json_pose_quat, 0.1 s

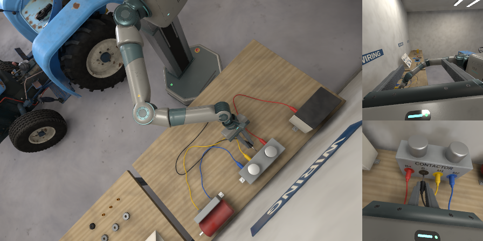R 799 -353 58, 62 -9 -78, -15 -99 0, 16. L 545 87 572, -18 -98 -7, -98 17 10, 128. Base. Camera 837 -506 1181, -33 4 -94, 77 59 -24
{"right": {"position": [0.799, -0.353, 0.058], "rotation": [0.024, 0.941, -0.070, 0.331], "gripper": 0.016}, "left": {"position": [0.545, 0.087, 0.572], "rotation": [0.545, 0.495, -0.539, 0.410], "gripper": 0.128}, "base": [0.000, 0.000, 0.000]}

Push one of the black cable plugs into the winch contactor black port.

{"right": {"position": [0.816, -0.355, 0.058], "rotation": [0.024, 0.941, -0.071, 0.331], "gripper": 0.000}, "left": {"position": [0.545, 0.088, 0.572]}}
